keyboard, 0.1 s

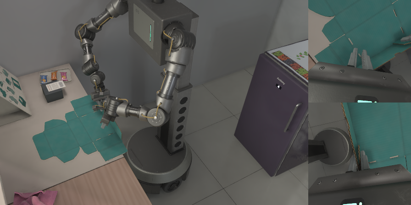R -280 1416 1423, 11 94 -33, -87 -7 -49, 9. L -248 1363 1236, -32 94 8, 23 0 97, 15. Base. Camera 1457, 2 69 73, 100 -3 0

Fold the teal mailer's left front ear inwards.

R> x4 L> d14 r3 s2 e4 j1 z2
